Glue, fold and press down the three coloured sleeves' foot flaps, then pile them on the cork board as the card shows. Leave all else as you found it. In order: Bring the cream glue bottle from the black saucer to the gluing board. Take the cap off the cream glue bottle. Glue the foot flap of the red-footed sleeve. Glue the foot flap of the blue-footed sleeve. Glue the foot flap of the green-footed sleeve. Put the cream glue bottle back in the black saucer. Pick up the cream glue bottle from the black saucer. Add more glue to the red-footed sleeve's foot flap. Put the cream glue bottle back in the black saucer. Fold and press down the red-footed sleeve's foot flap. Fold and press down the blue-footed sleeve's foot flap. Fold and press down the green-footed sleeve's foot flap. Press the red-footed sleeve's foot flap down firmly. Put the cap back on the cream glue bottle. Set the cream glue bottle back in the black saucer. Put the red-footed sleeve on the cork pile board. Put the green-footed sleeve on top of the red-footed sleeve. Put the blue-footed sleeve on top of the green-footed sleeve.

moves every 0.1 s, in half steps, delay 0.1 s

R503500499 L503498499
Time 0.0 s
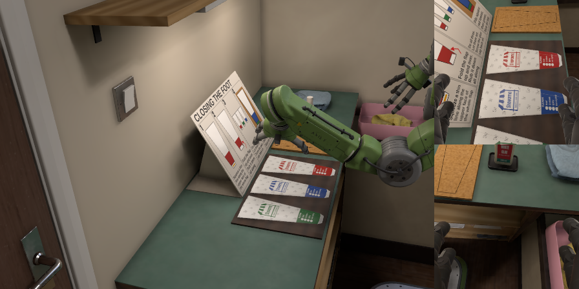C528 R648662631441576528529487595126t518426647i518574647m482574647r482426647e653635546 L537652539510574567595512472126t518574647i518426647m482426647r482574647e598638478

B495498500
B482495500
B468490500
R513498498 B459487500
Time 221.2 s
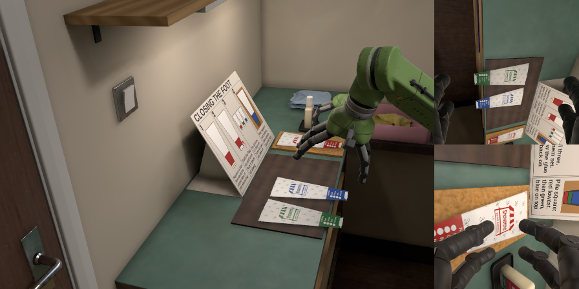C528 R582677608434571525433430525027t518478647i518522647m482522647r482478646e695642562 L556629466476593528409468527126t519574647i518426646m482426646r482574646e638610451

R522490401
R517494398500498500500
R512500395502498505500
R507506392502500513500
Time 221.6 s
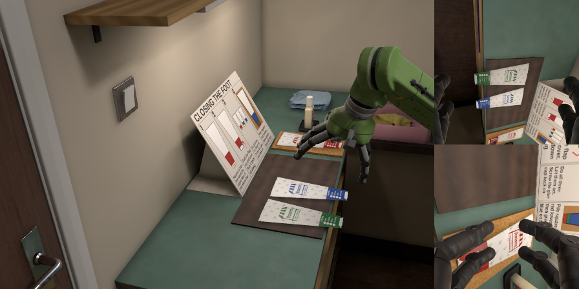C528 R586675586434571525433429524027t518478647i518522647m482522647r482478646e703645553 L556629466476593528409468526126t519574647i518426646m482426646r482574646e638610451

R503510390505500516500
R499512390507498517500
R497514389507498517500
R496514391507500517500
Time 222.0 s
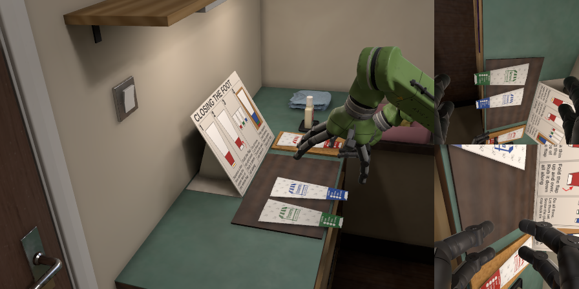C528 R586677559425560528443420520027t518478647i518522647m482522647r482478646e709650546 L556629466476593528409468527126t519574647i518426646m482426646r482574646e637610451

R496514391506500519500
R496514391504500518500
R496514391505500516500
R496512391507498517500
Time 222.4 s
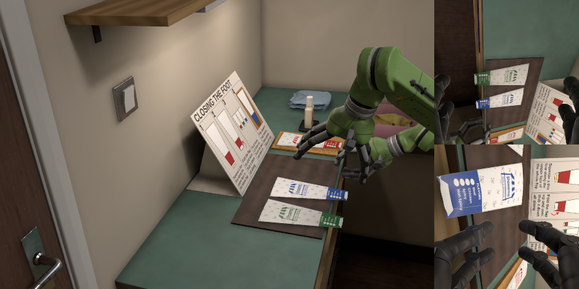C528 R584680534418549531454413517027t518478647i518522647m482522647r482478646e709653539 L556629466476593528409468526126t519574647i518426646m482426646r482574646e637610451

R496514391506498519500
R496514391506500519500
R496514391507500517500
R498512396505498516500
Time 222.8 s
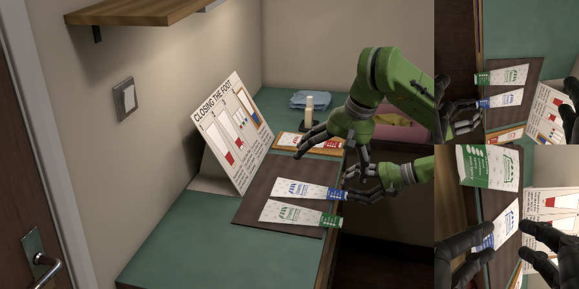C528 R583683513413537533465407512027t518478647i518522647m482522647r482478646e703655530 L556629466476593528409468526126t519574647i518426646m482426646r482574646e638610451

R499510415504498514500
R499508440501500510500
R500502470500500504500
hold
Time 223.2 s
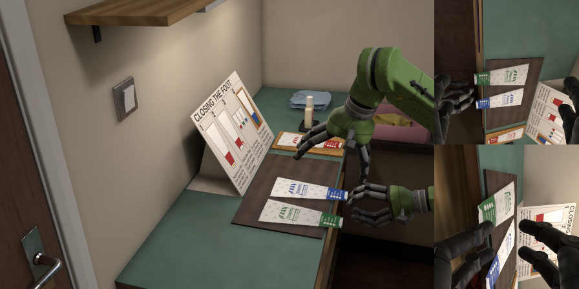C528 R582685496410528534474404510027t518478647i518522647m482522647r482478646e698654521 L556629465476593528409468526126t519574647i518426646m482426646r482574646e638610451

R504498502500498500500
hold
R502500501t500501500i500498500m500499500r500502500
R500512500501500503500t500504499i500494498m500494498r500505499
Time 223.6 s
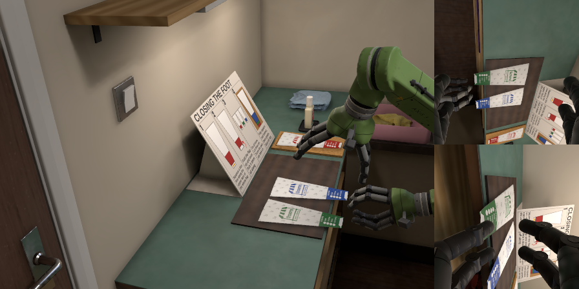C528 R582685496410528533474404509027t518478647i518522647m482522647r482478646e699655522 L556629466476593528409468527126t519574647i518426646m482426646r482574646e638610451

R500528500502500508500t500501500i500499500m500499500r500501500
R497544501505500512500
R493552501505500512500
R486540504503500511500m500501500
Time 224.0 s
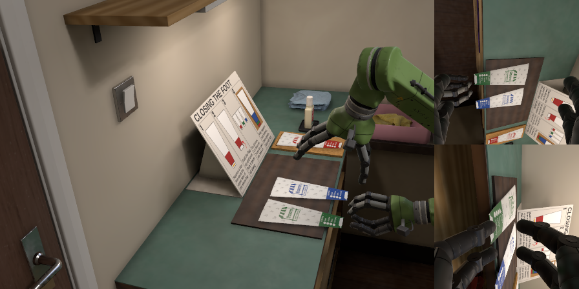C528 R581692495408521534480402507024t518480646i518520647m482520647r482480646e696656519 L556629466476593528409468526126t519574647i518426646m482426646r482574646e638610451

R482522508
R477510513
R475504512
R478500511e473478492
